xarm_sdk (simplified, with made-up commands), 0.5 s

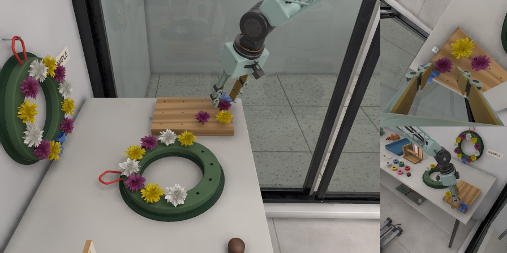R 706 -708 69, 20 -34 -92, 87 50 0, 69. Base. Camera 812 238 655, 2 -80 -61, -100 -2 -1
arm.set_servo_cartesian([705.5, -707.6, 69.2, 179.9, 22.9, 119.9])
arm.set_gripper_position(332)
base.move(0.0, 0.0, 0.0)

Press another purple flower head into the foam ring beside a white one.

arm.set_servo_cartesian([706.2, -707.9, 45.5, 179.8, 23.1, 120.0])
